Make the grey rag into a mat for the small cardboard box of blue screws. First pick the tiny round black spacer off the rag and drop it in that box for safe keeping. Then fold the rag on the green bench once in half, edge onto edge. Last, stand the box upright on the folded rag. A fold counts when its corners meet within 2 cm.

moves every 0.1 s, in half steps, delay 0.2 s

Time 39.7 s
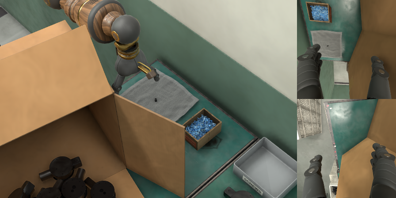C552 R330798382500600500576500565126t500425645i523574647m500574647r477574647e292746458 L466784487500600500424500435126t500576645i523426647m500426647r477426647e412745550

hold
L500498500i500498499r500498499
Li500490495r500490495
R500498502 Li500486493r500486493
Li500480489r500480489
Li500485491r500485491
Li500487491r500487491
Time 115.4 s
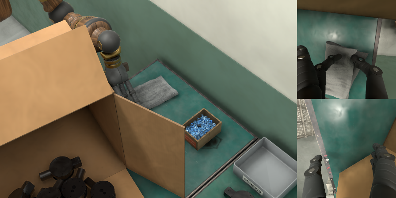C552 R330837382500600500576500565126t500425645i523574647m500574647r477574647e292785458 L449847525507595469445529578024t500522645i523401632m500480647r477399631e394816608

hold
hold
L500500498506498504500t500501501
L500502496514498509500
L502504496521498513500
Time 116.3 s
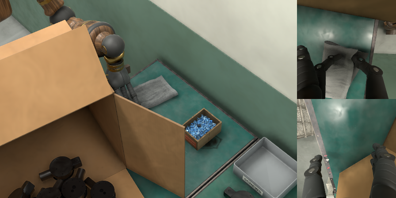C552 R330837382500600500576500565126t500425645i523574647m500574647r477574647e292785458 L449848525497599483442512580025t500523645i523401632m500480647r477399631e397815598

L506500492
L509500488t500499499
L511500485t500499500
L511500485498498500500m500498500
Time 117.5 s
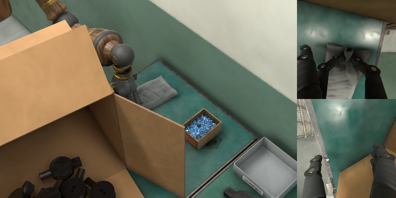C552 R330837382500600500576500565126t500425645i523574647m500574647r477574647e292785458 L452849520492599491441502580002t500513642i523406637m500494642r477406636e401811587

Lt500494498i500501500m500506498r500499499
Lt500493498i500498499m500508497r500497498
Lt500485494i500496497m500519490r500495497
L500498502t500476488m500530481
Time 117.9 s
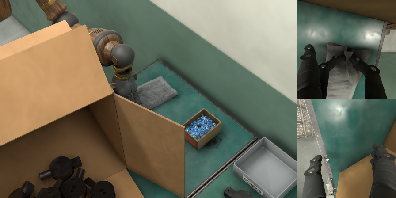C552 R330837382500600500576500565126t500425645i523574647m500574647r477574647e292785458 L453848520492599491441502580002t500514643i523413641m500493643r477414642e401811586

L498490504t500476487i500497498m500531480r500497498
L498484506500498500500
L495484510m500532479
L491488514500500500500i500498499r500501500
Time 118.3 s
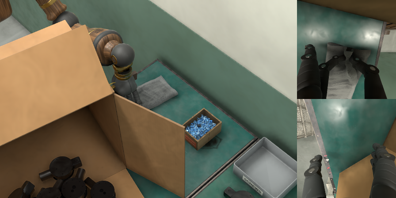C552 R330837382500600500576500565126t500425645i523574647m500574647r477574647e292785458 L453848520492599491441502580001t500512643i523413641m500493643r477410640e402811587

L491494518
L491496521r500502501
L491498521r500505503
L493498518r500506503
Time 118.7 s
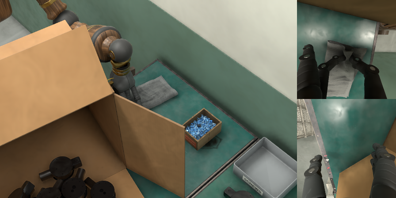C552 R330837382500600500576500565126t500425645i523574647m500574647r477574647e292785458 L451845523492599491440503580001t500512643i523412641m500493643r477412640e401812590

L495500510
Lr500503502
Lr500504502
hold
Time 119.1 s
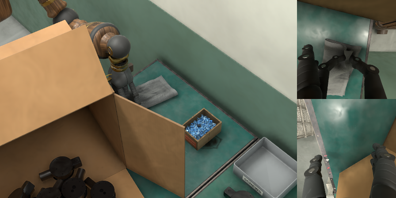C552 R330837382500600500576500565126t500425645i523574647m500574647r477574647e292785458 L450845526492599491440503580001t500512643i523411640m500493643r477418643e401813594

L498498500m500531480r500501500
L496498504t500483492i500496497m500523487r500493496
L496498508t500496498i500491493m500505498r500486492
L496498508t500510501i500492494m500487503r500486492
L496498508t500512501i500492493m500484503r500487491
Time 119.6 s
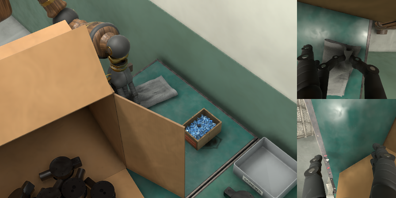C552 R330837382500600500576500565126t500425645i523574647m500574647r477574647e292785458 L449845527492599491440502580001t500512643i523410639m500493643r477417643e401813594

Lt500513501i500492494m500482503r500490492
Lt500507501m500491501r500495496
L500492502498500500500t500502500m500498500r500495496
L502482504496500498500
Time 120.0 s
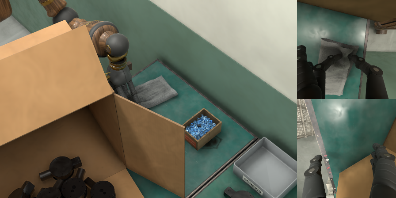C552 R330837382500600500576500565126t500425645i523574647m500574647r477574647e292785458 L448845528492599491440503580028t500523644i523400631m500478646r477404635e400813595

L506472506494500498500t500499500r500496496
L506468506492500498500m500501500r500497497
L504472504492500498500
L504480504496500498500
